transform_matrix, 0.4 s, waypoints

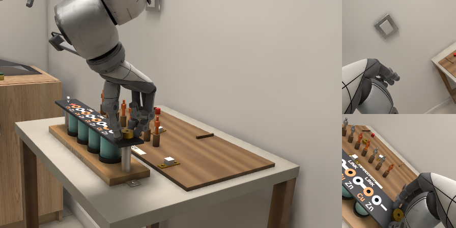R 467 -260 98, -1 -2 -100, 98 19 -2, 22, tips 15 31 134, 26 70 135, 7 70 135, -11 43 71. L 539 341 306, 0 0 -100, -100 0 0, 104, tips 9 10 133, 25 -112 135, 6 -113 135, -11 -113 131. Base. Camera 110 -868 343, 58 76 -28, 81 -59 7
right matrix: -0.192 0.981 -0.015 0.467 0.981 0.192 -0.020 -0.260 -0.017 -0.018 -1.000 0.098; gripper: 0.022; thumb: 0.015 0.031 0.134; index: 0.026 0.070 0.135; middle: 0.007 0.070 0.135; ring: -0.011 0.043 0.071
left matrix: 0.000 -1.000 -0.002 0.539 -1.000 0.000 -0.002 0.341 0.002 0.002 -1.000 0.306; gripper: 0.104; thumb: 0.009 0.010 0.133; index: 0.025 -0.112 0.135; middle: 0.006 -0.113 0.135; ring: -0.011 -0.113 0.131
base: 0.000 0.000 0.000

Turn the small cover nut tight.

right matrix: -0.411 0.912 -0.002 0.469 0.912 0.411 0.002 -0.260 0.003 -0.001 -1.000 0.099; gripper: 0.020; thumb: 0.016 0.032 0.134; index: 0.026 0.066 0.135
left matrix: 0.000 -1.000 -0.002 0.539 -1.000 0.000 -0.001 0.341 0.001 0.002 -1.000 0.305
